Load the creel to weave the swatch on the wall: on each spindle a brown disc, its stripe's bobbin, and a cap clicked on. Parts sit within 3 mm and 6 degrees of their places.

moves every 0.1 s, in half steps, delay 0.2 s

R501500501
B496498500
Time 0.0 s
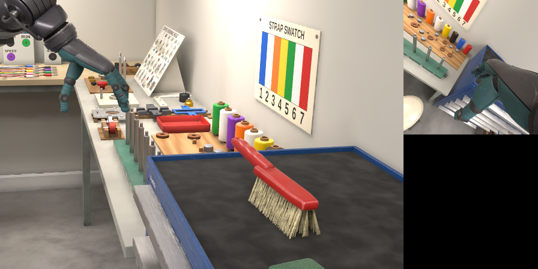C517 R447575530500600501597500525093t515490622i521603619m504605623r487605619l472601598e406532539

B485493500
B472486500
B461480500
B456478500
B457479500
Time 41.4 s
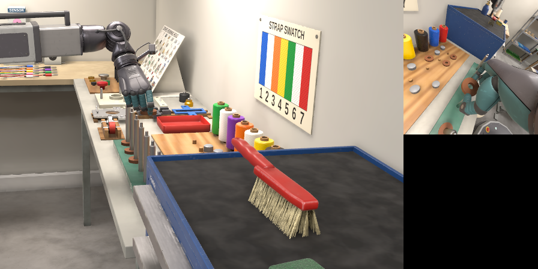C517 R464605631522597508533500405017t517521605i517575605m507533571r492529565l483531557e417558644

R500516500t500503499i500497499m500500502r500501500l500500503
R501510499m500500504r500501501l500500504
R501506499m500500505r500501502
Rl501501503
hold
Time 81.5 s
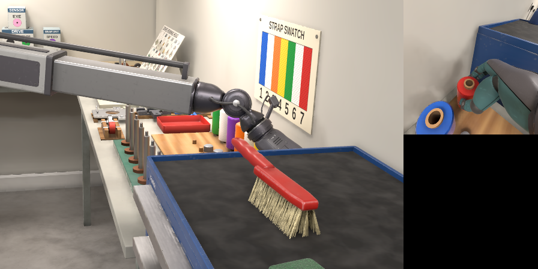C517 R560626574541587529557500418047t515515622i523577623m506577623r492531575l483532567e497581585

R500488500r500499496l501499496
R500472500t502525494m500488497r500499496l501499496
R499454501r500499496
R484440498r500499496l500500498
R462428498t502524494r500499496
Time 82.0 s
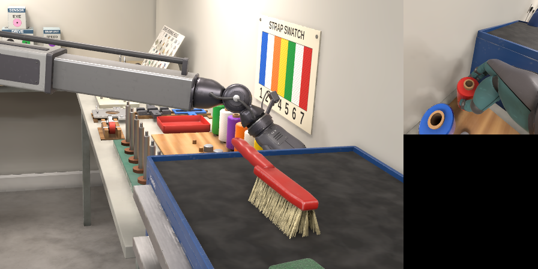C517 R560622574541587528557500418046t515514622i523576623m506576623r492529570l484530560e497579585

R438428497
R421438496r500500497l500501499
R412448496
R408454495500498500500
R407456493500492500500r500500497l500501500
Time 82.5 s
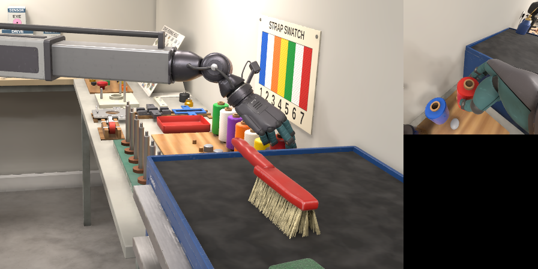C517 R545604573541587528557500418046t515515622i523576623m506576623r492528566l483530558e484564585

R402462492501480501500
R402464492501470501500
R404466491501466501500
R405468492501466501500
R404468493500466500500
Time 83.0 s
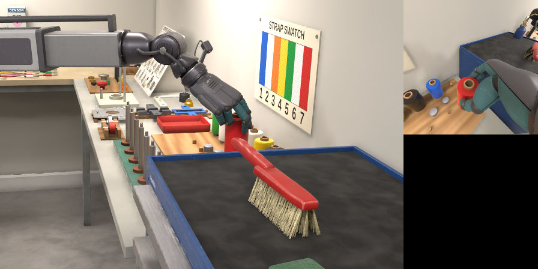C517 R518593572536587535570500428046t515515622i523576623m506576623r492528564l483531557e457554580

R404468493501466501500
R402470492500466503500
R408474492500468503500
R415478493501470501500
R432490494501476501500
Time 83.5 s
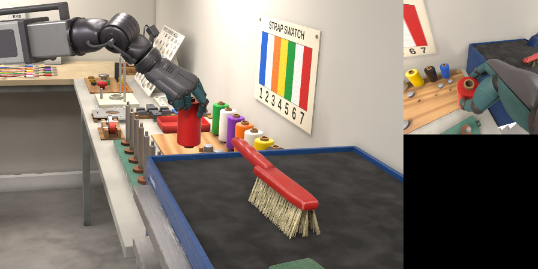C517 R491584570523587544588501453046t515515622i523576623m506576623r492528564l483531557e433547569

R455502497
R476510498501494501500
R493514499
R500512500
R501508501
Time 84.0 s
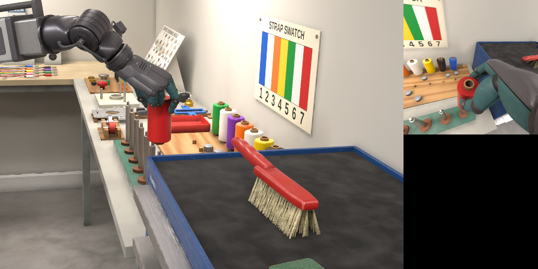C517 R477584570516586548594501466046t515515622i523576623m506576623r492528564l483531557e420546564

hold
hold
R503500500
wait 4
R501500501
hold
hold
R504510501
R504522501
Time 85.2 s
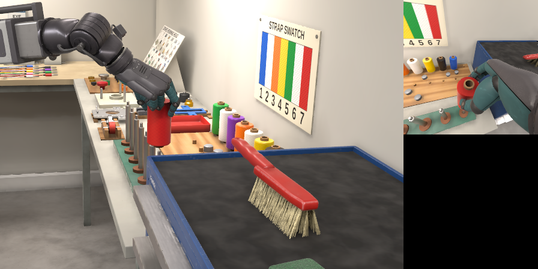C517 R477585570516586548594502466046t515515622i523576623m506576623r492528564l483531557e420547564

R504526501
R501528501
R500530500
R501534499
R503548500
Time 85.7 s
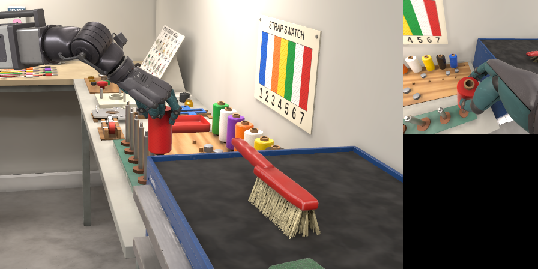C517 R478591570516586548594502466046t515515622i523576623m506576623r492528564l483531557e421552564

R501564501
R501574501
R501578501
R500572500
R500558500
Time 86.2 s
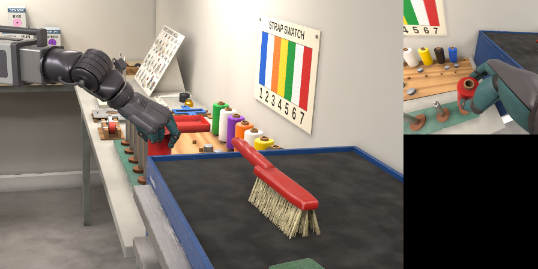C517 R478606570516586548594502466046t515515622i523576623m506576623r492528564l483531557e420564564

R503540500
R503524500
R500512500
hold
hold
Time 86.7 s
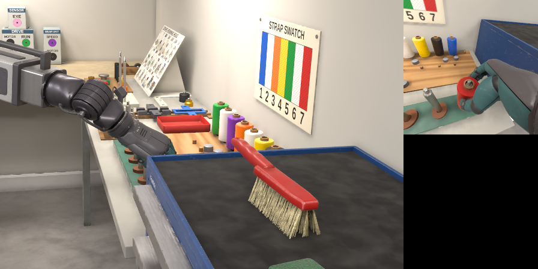C517 R478620570516586548594502466046t515515622i524576623m506576623r492528564l483531557e421575564

hold
R501502501t501512498i499494500m500494499
R501504501t499500500i501500500m500501500r500500499
Rt500499500i500501500r500500499
Rr499500500
Rt500499500i499500500m500501500r499500500
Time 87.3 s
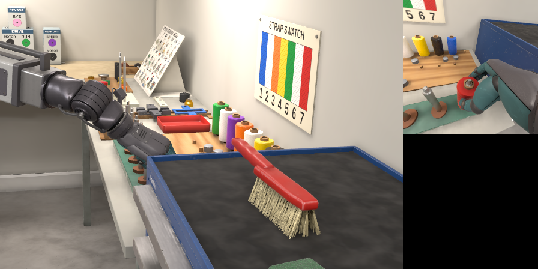C517 R477620570516586548594501466048t515514622i524577623m506577623r492528564l483531557e420576564

R503502500i500501500r500500499
Rt500495500i500505500m500505500r500500501
R503496500t500492499i500510499m500509499r500501506l499501504
R501480501t500491499i500510499m500510499l500500506
R501460501t500496500m500507500r499503507l500500510
R503444503t500501500i500502500r499502508l500501507
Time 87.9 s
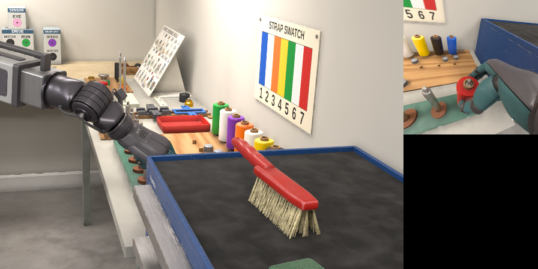C517 R477620570516586548594502466059t515508622i524583623m506582623r492528566l483531558e421576564

R507436507
R521444527496494499500r500501503l500501502
R538456550493488499500r500501502l500500504
R554470570487482498500
R563484581484476498500r500500501l500500502
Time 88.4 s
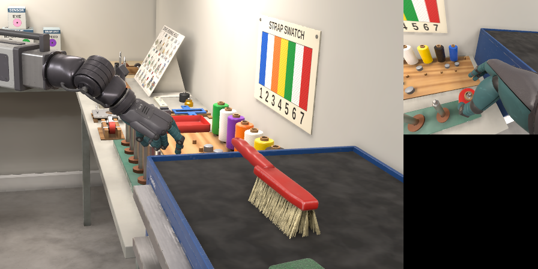C517 R479606572515587547595501468068t515506622i524589623m506589623r491531577l482532567e422564566

R566494587484474498500l500500501
R566500587484474498500
R567504588484474498500
R564506588484474496500
R563510587484474496500
